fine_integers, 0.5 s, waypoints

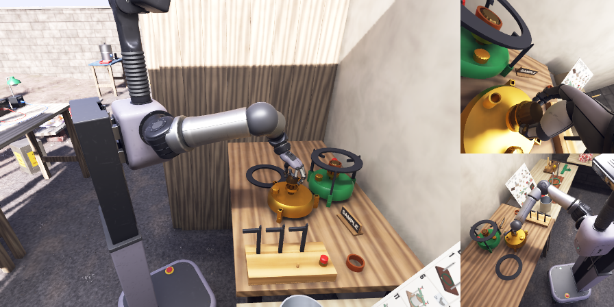R 511 -264 143, 0 0 -100, 27 -96 0, 45, tips 12 10 104, 20 68 106, 5 68 105, -8 34 55. Base. Camera -122 -831 697, 46 75 -48, 85 -53 -1
51105,-26395,14283,-31097,-4307,-17,4533,1235,1029,10442,1959,6836,10562,547,6809,10535,-817,3381,5501,0,0,0

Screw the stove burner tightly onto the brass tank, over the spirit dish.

51032,-26220,14296,-23784,-20516,-32,4531,1190,1006,10444,1955,6840,10561,550,6804,10537,-818,3388,5462,10,9,5
